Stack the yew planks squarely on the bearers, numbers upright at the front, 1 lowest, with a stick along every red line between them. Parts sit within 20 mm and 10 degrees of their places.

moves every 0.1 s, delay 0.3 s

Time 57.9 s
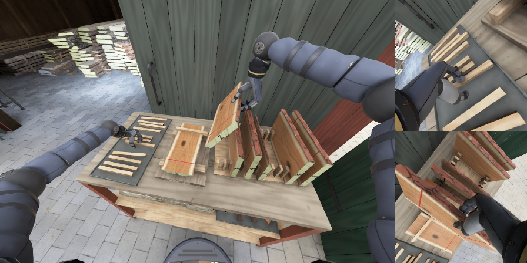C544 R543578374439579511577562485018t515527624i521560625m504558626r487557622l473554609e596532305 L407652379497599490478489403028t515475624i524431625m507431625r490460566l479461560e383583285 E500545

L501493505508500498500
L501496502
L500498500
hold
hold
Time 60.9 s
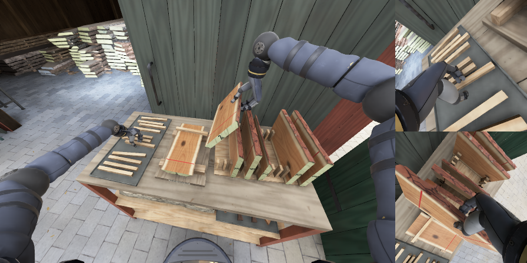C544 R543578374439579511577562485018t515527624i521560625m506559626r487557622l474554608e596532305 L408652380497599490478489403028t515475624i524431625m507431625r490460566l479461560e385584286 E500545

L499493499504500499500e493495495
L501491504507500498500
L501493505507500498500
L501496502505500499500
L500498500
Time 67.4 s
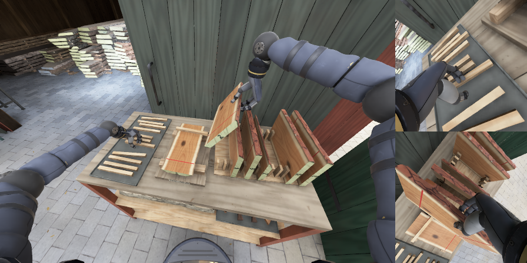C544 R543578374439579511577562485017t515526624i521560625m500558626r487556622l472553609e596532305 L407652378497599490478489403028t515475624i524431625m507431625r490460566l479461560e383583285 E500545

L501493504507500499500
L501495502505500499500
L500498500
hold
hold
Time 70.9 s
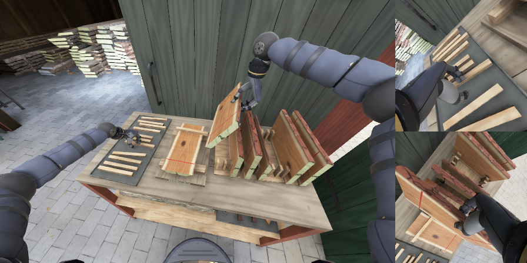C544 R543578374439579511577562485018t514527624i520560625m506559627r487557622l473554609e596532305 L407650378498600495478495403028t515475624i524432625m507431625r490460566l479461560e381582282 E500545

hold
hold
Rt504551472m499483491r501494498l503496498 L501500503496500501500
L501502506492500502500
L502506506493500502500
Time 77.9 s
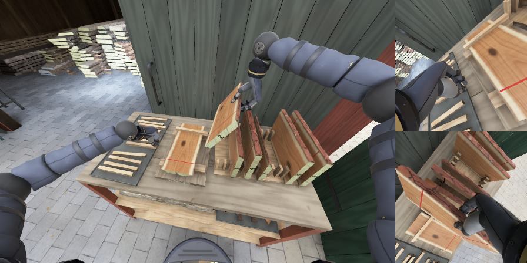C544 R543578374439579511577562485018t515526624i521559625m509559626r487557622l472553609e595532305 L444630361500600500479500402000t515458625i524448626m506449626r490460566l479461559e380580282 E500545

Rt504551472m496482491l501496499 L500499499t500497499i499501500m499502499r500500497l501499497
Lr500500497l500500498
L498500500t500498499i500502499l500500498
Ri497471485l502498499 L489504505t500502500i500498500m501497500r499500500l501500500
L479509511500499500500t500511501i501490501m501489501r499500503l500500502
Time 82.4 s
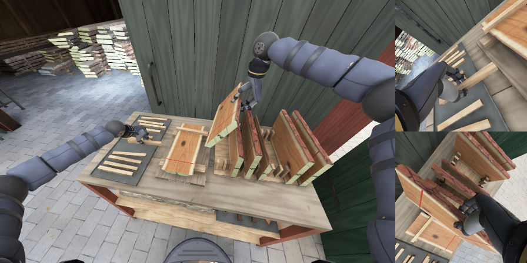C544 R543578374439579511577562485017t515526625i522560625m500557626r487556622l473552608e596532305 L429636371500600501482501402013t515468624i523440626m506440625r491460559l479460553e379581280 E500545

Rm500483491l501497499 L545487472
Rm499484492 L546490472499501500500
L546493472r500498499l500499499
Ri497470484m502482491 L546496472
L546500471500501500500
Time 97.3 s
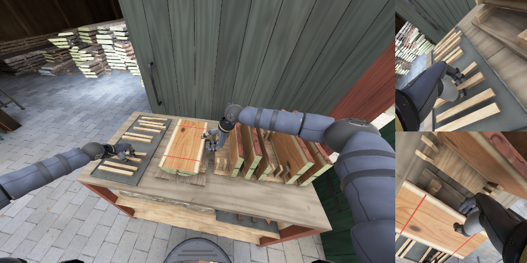C544 R511623363422561515560580489032t515526623i521572625m504573625r488572622l473574609e594557309 L408648355500600500479500402013t516467624i524440626m506439625r490457556l478458551e368574264 E500545

R536462499497500488500t500492501e508471494 L539469516
R541467498497499489500i500506501e511474491 L542472516500499500500e515504528
R544472499497499489500e514479489 L542474517
R546477499497500489500 L543477518
R548482499497500489500 L544480518
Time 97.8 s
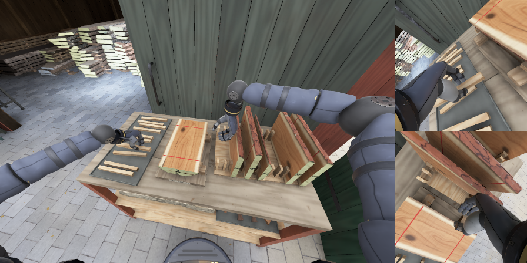C544 R528604362439578511577562485032t515524624i521571626m504571626r488572622l473574609e596542307 L427631362500600500480500402013t515467624i524440625m506439625r490457556l478458551e373575275 E500545

R549485499498499490500 L545482518
R550488499498499490500 L546483518
R551491498498499490500e515493487 L546485519
R551493498498499491500e515492486 L546487519
R551495498498500491500 L546490519
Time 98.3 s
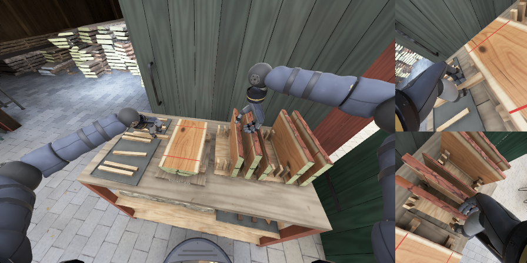C544 R555595361455589507588545484035t515522624i521571625m504572626r488572622l473574609e605536300 L452620372500600500480500402013t515467624i524440625m506439625r490457556l478458551e388578292 E500545

R551497499498500491500 L547492519501499500500t502484495
R551498499498499491500 L548495519e542496525
R551498499499499491500 L548498519e544494523
R550499499499499491500 L547502519
R550499499499499491500e510498488 L545507518
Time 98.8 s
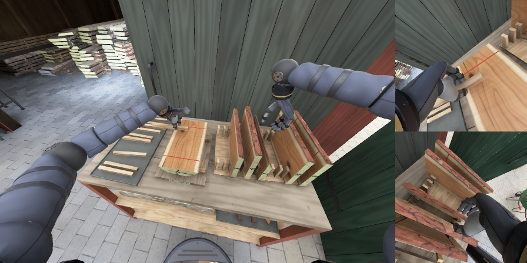C544 R583593360470596503594530483035t515522624i521571625m504572626r488572622l473574609e613534293 L477616383500600500481500402013t515467624i524440625m506439625r490457556l478458551e410577308 E500545

R551500499499499492500e510499488 L539512516
R551501499499499492500e509502490 L529517512
R550504499500499491500e508503492 L517520507
R549506500500499490500 L507521502
R543510500500499491500 L500516500
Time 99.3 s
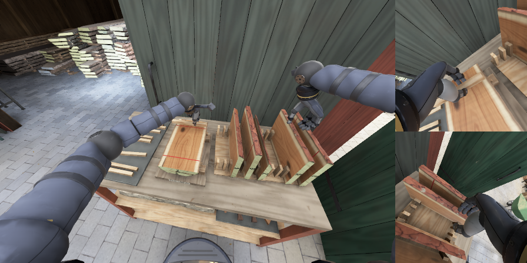C544 R612593359485599500598514485035t515522624i521571625m504572626r488572622l473574609e618534286 L499620392500600500481500402013t515467624i524440625m506439625r490457556l478458551e433577315 E500545

R532514500500498493500 L499508500
R520513500501499495500 L499502500500499500500
R509507500
hold
hold
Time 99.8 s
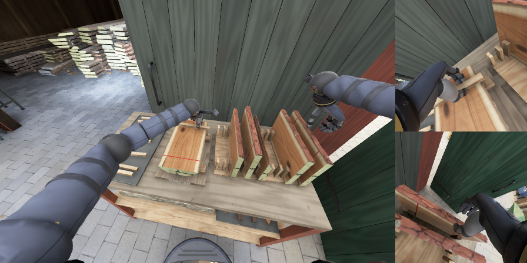C544 R633599359499600500599501487035t515522624i521571625m504572626r488572622l473574609e622538284 L501627392500600501481501402013t515467624i524440625m506439625r490457556l478458551e436579314 E500545

hold
hold
hold
R499501501
hold
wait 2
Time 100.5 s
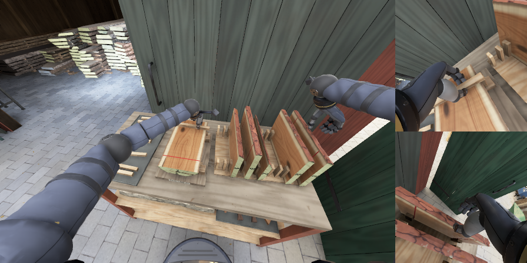C544 R633599359500600500599500487035t515522624i521571625m504572626r488572622l473574609e621538284 L501627392500600500482500402013t515467624i524440625m506439625r490457556l478458551e436579314 E500545

L500500500t501491498i499505499m500504499
L500499500t500499500i500501500m500501500
Lt500501500i500499500m500499500
L499496500t500502500i500497500m500497500
L498486500t500503500i500496500m500496500
L495476500t500505500i500494500m500494500r500501502l500501501
L480476500m500496500r500503503l500502504
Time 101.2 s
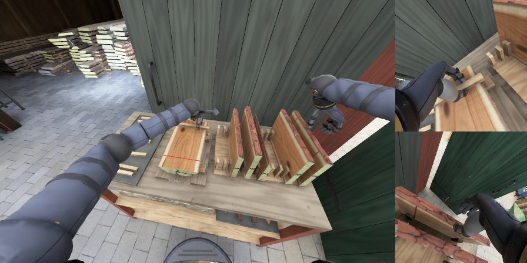C544 R633599360500600500599500487035t515522624i521571625m504572626r488572622l473574609e621538284 L501626392500600500482500402016t514470625i524439626m506438625r490457556l478458551e436579314 E500545

L463482501r500502506l501503504
L451491501t501501500m500499500r500501504l501501505e461496493
L447498501i500499500r500500503e459498489
L446504500r500500502l500500502e461501487
L448507500r500500502l500500502
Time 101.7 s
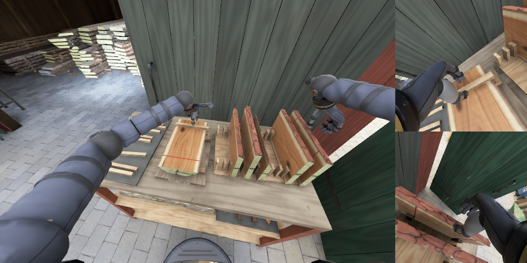C544 R633599360500600500599500487035t515522624i521571625m504572626r488572622l473574609e621538284 L490616393500600501482501402027t514474625i524432626m506432625r490460560l478461554e423576313 E500545

L449509500r500500502
L449511500r500500502l500500502
L448514500r500500502
L448515500500501500500r500500502
L449516500l501500501e476500483
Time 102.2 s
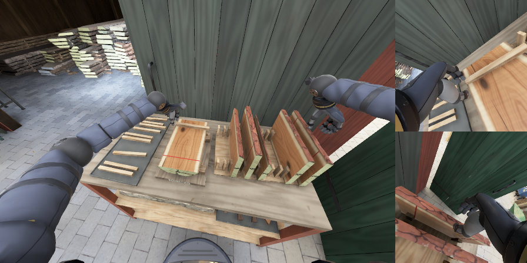C544 R633599360500600500599500487035t515522624i521571625m504572626r488572622l473574609e621538284 L461620393500600501482501402028t515475625i524432626m506432625r490460564l478460558e404577305 E500545

L450517500
L451518500
L451519500
L451521500
L452524499
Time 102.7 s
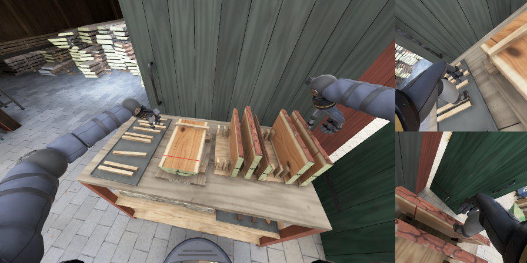C544 R633599360500600500599500487035t515522624i521571625m504572626r488572622l473574609e622538284 L433628393500600500481500402028t515475625i524432626m506432625r490460566l479461560e392579296 E500545

L455526499
L459528500
L468527500
L478523500
L489513500
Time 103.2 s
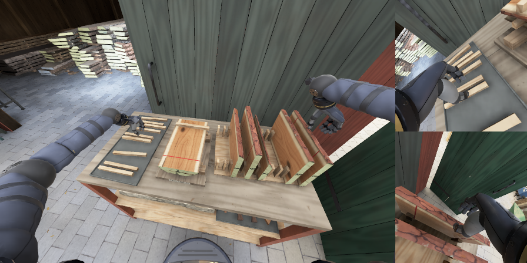C544 R633599360500600500599500487035t515522624i521571625m504572626r488572622l473574609e622538284 L408641393500600500481500402028t515475625i524432626m506432625r490460566l479461560e389582292 E500545

hold
hold
hold
hold
hold
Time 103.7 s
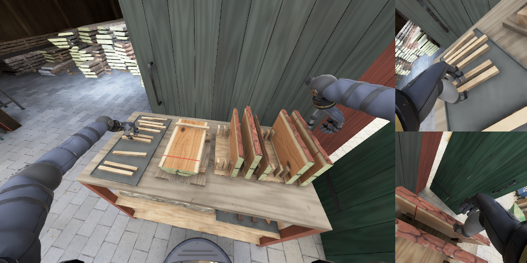C544 R633599359500600500599500487035t515522624i521571625m504572626r488572622l473574609e622538284 L400649393500600500481501402028t515475625i524432626m506432625r490460566l479461560e391584292 E500545

L500500501
hold
L501500500
hold
hold
R498509499 L500509499
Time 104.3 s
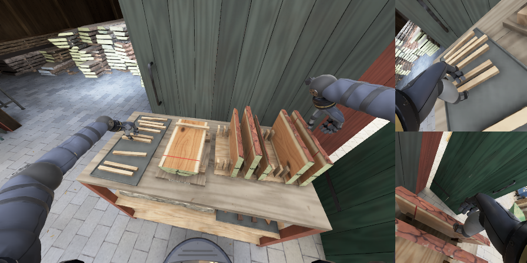C544 R633599360500600500599500487035t515522624i521571625m504572626r488572622l473574609e621538284 L399649393500600500481500402028t515475625i524432626m506432625r490460566l479461560e391584292 E500545

R496518499 L501517499
R498522500 L502514500
R500522501e498505504 L500507500
R502522499 L499503498
R502519499 L499503496
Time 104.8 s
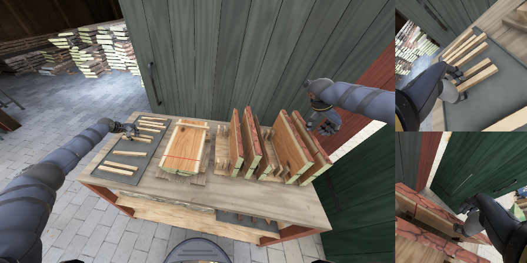C544 R632604359500600500599500487035t515522624i521571625m504572626r488572622l473574609e621540285 L400654393500600500481500402028t515475625i524432626m506432625r490460566l479461560e393586293 E500545

R501512500 L498505494
L498506493e494499495
L499504495m501499501
L500503497
hold
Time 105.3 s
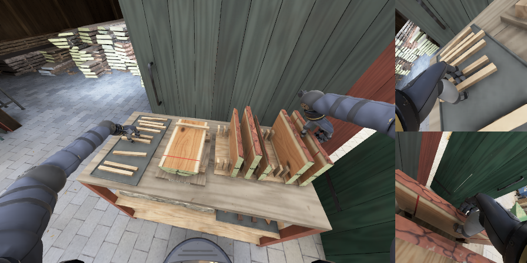C544 R633614359500600500599500487035t515522624i521571625m504572626r488572622l473574609e621543286 L399655391500600501481501402028t515475625i524432626m506432625r490460566l479461560e391587291 E500545

R500500500
hold
hold
hold
hold
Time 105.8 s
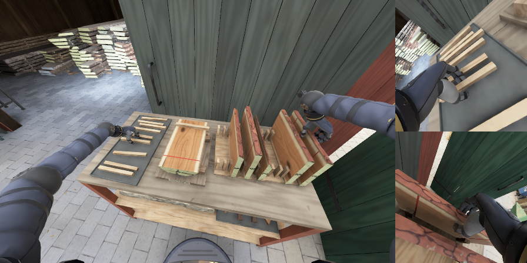C544 R633614359500600500599500487035t515522624i521571625m504572626r488572622l473574609e621543286 L399656391500600501481501402028t515475625i524432626m507432625r490460566l479461560e390587290 E500545

Ri500494500m500494500r500495500l500494500 Lm500498501
Ri500489500m500489500r500489500l500489500
Rr500490500
Lm500499500
hold
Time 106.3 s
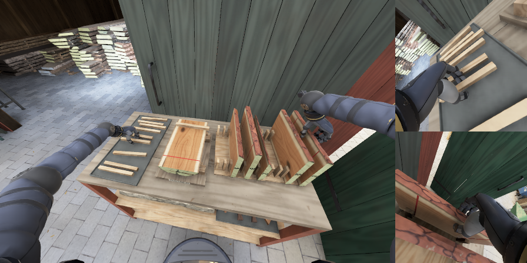C544 R633614359500600500599500487032t515522624i521569625m504569626r488570622l473571609e621543286 L399656391500600501481501402028t515475625i524432626m507432626r490460566l479461560e390587291 E500545

hold
hold
hold
hold
Rt500504500i500495500m500494500r500495500l500495500 Lt500494500i500506500m500505500
R500499501 L500502499
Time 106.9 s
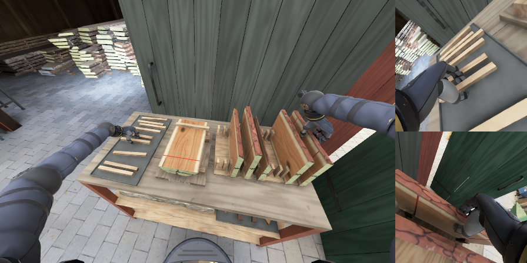C544 R633614359500600500599500487024t515522624i521561625m504561626r488561622l473564609e621543286 L399656391500600501481501402028t515475625i524432626m506432625r490460566l479461560e390587291 E500545

Rt500501500i500495500r500495500l500495500 Lt500494500i500506500m500505500
Rt501512498i500496498m500498498r500495500l500495500 Lt500495500i500506500m500505500
Rt503533489i499486493m500493495r500496498 Lt500495500i500506500
R499500500t506550476i498477487m501487492r501493497 Lt500497499i499502499m500501500
Rt507552471i498474486m501486492r501491496l501497499 Lt501490497i499504498m500503498r500500498l500500498
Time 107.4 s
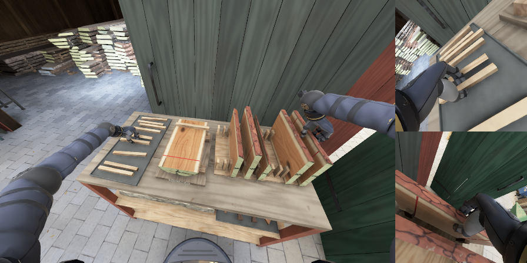C544 R633613359500600500599500487021t515521625i521557626m504557626r487557622l473558609e621543286 L399656390500600501481501402016t515469625i524437626m506438625r490460566l479461560e390587290 E500545

Rt507552471i498473486m501484492r501492497l501496499 L500501500t501484494i498507497m500505497r500500497
Lt502482494i499509497m500506497l500500497
R500498500i498472486r502491496 L500499500t501482494i498510497m499507497r500500497
R500493500l501495498 L500490500r500500497l501499498
R499487500 L501480499l501499498
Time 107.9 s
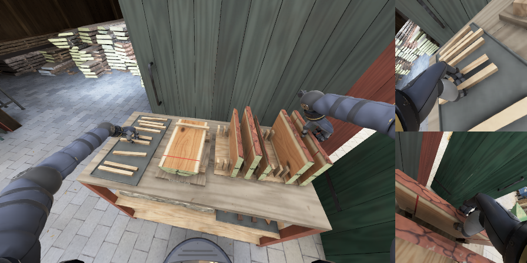C544 R633613359500600500599500488017t516525624i521557625m504557625r487557622l472556610e621543286 L399656390500600501481501402013t515467624i524439626m506439625r490460564l479461558e390587290 E500545

R499479500 L507472495t502483494m500508497r500500497l501499498
R499471499 L514469489
R498463498 L523466483r500500497l500500498
R498455498e499484498 L531465479
R500450499e499482496 L535467477r499499497l500500498
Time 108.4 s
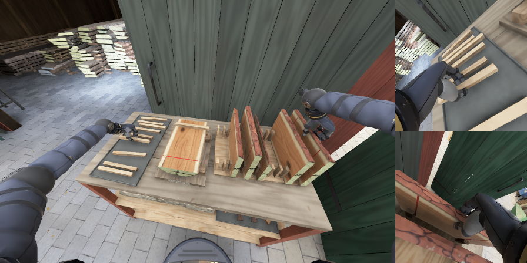C544 R633609359500600500599500488017t515524624i520557625m504557625r488557622l472556609e621541283 L401647388500600500481500402013t515467624i523439626m506439625r490460560l479459555e384582286 E500545

R502447500501501501500e499483495 L537471476
R503445501502500502500e498482496 L539474475
R503443502502499502500t504551472i499470484r500495498l500499500e496481497 L540475474r500499499l500499499
R500441502502499503500t501550472i499468482e494480499 L541477474
R496441502502500504500e491480501 L542480474
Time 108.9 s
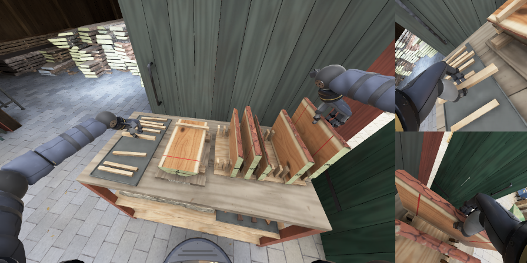C544 R634586359499600501599501488017t519526624i520558626m504556625r488554621l473552608e621532281 L420630377500600501481501402013t515467624i523439626m506439625r490459557l479459552e378577281 E500545

R487444503503500506500e489480504 L543483473r500498499
R478449503503500509500e486479506 L543486473
R467458504503500511500t500550472m501485492l500499500e485482507 L543488472
R457468504503500513500e486488509 L543491472
R451481503502500514500e489492508 L544494472
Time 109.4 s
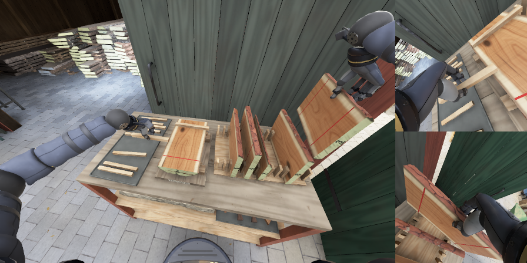C544 R631557362490599505599510489017t520526624i521559626m504556625r488553621l473552608e616522283 L443619363500600501481501402013t515467624i523439626m506439625r490457556l478458551e380577284 E500545

R448491503502501514500e490491504 L545498472
R448500502502501514500t499550472l500499500e493494504 L545503472
R448505501501501513500e495500505 L543508473
R448509501501501512500e496504507 L533514478
R449513501501501512500e497506507 L522518484500499500500
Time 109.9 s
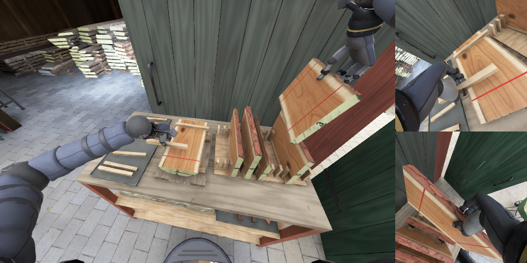C544 R606547364468594509594533489016t519526624i521559626m500556625r488553621l473552608e610517287 L468616349500600501481501402013t515467624i523439626m506439625r490457556l478458551e391582293 E500545

R450516501501501511500t499550472m505484491e497508507 L511520491
R450519501501501510500e496509509 L503519497
R452521500500502509500e495509510 L499512499
R454522500500502508500e494509510
R460521499500501507500e494509509
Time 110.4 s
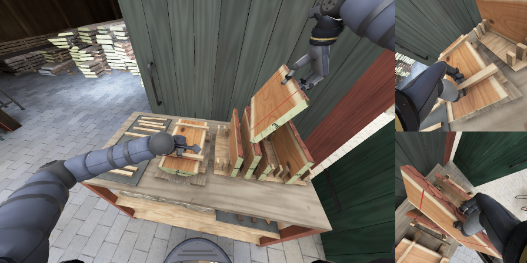C544 R578555366450586511585551488017t518526624i521559626m500556625r487554621l473551609e608520291 L481625340500600500482500402013t515467624i523439626m506439625r490457556l478458551e399590295 E500545

R467519499500501506500e494508509
R475515499500501505500t498550472m505483491e495507508
R481511499500500504500e496504505
R489504499
hold
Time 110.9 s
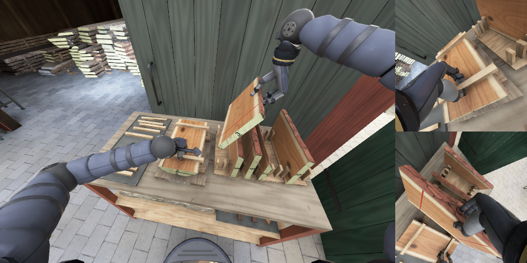C544 R555568367442581512579559485017t517526624i521559626m500556625r487554621l473551609e604525297 L481627340500600500482500402013t515467624i523439626m506439625r490457556l478458551e399590295 E500545

R501496498
hold
hold
Rt498550472i498467482m505481490l500499500
L499499498
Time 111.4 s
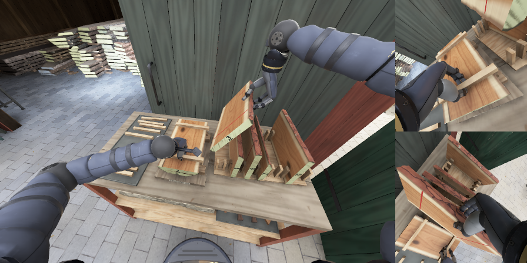C544 R551571367441580511579560485017t516526624i521559626m500556625r487555621l472552609e603525298 L481627340500600500482500402013t515467624i523439626m506439625r490457556l478458551e399590295 E500545

hold
Ri498468482m503482490r501495498
L500499498
Rm502483491
Rm498486494
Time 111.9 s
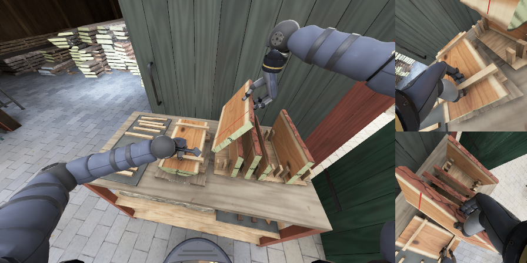C544 R551571367441580511579560485018t515525624i521558626m502557626r487556622l472552609e603525298 L481627340500600500482500402013t515467624i523439626m506439625r490457556l478458551e399590295 E500545

Ri498469483m496487494l501497499 Lt501492498i500505499m500504499
Lt501500500i500501500m500501500
Rt502550473m498484492l502496498 L500498499t500502500i500499500m500499500
L500497499t500502500i499497500m500497500
Rt503550473m501482491l503496498 L499491499t500503500i499496500m500496500
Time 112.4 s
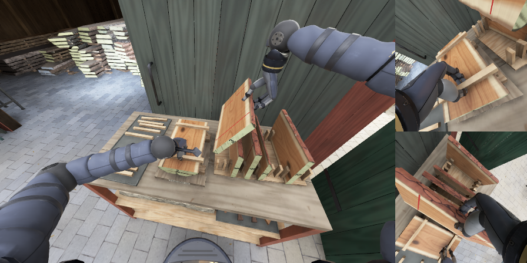C544 R551571367441580511579560485018t512525624i521558626m506558626r487557622l471554610e603525298 L481627340500600500482500402013t515468624i524439626m506439625r490457556l478458551e399590295 E500545

L498480500t500505500i500493500m500494500r500501502l500501501e498488506
L490477507i501495500r500504503l500502504
Rt503550473m500484492 L477483519500501502500r500501505l500501503
L466494527500501503500r500501504l501501505
L461502531501501503500r500500507l501501504
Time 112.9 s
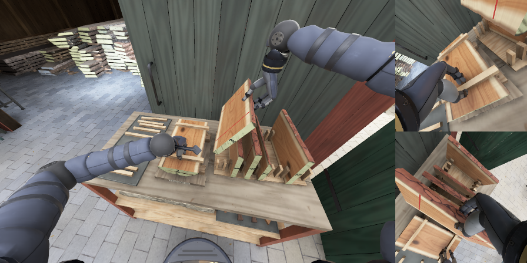C544 R551571367441580511579560485018t513525624i521558626m506558626r488557622l472553609e603525298 L481621341500600501482501402024t515473625i523433626m506434625r490457557l478459552e397586296 E500545

R493496499 L460508532r500501505l501501504
R481497499 L460511532501500502500r500500504
R468497498 L460513532501500503500l500500502
R459498498 L460514532501501503500r500500501l500500501
R453498499501500503500 L461515531501501502500i500500499e494495496
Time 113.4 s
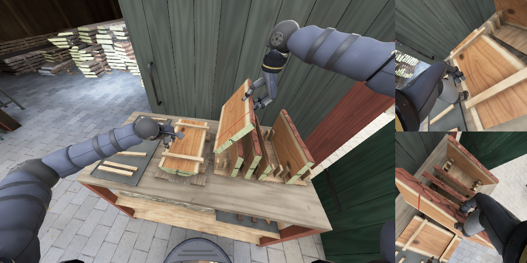C544 R549571367441580511579560485018t513525624i521558626m508558626r488557622l472553609e601525299 L462621357495600501480500402028t515475624i524431626m506432625r490460565l479461558e388581291 E500545

R448498499t504550473m497484492l503496498 L461515530501500502500
R446498498e465495515 L461515530501500503500
R447499498e462496514 L462516530
R447499498e461498513 L463517530502501502500
R447500499t505550473m500483491l502498499e460501512 L463518530502501503500
